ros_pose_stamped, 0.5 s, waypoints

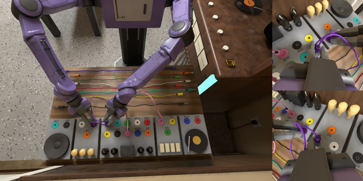R 670 -224 75, 58 41 -71, 58 -81 0, 22. L 672 -139 77, 51 -49 -71, -70 -72 0, 22. Base. Camera 798 -11 802, -37 2 -93, 3 100 2
right_pose: {position: {x: 0.6705, y: -0.2236, z: 0.0755}, orientation: {x: -0.880, y: -0.281, z: -0.364, w: 0.117}}
right_gripper: {position: 0.0221}
left_pose: {position: {x: 0.6715, y: -0.1385, z: 0.0768}, orientation: {x: 0.855, y: -0.348, z: 0.355, w: 0.144}}
left_gripper: {position: 0.0220}
base: {forward: 0.0000, left: 0.0000, turn_left: 0.000}

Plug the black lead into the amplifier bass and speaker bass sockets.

right_pose: {position: {x: 0.6411, y: -0.2591, z: 0.1631}, orientation: {x: -0.888, y: -0.375, z: -0.263, w: 0.048}}
left_pose: {position: {x: 0.6340, y: -0.0504, z: 0.1740}, orientation: {x: 0.842, y: -0.447, z: 0.303, w: 0.006}}
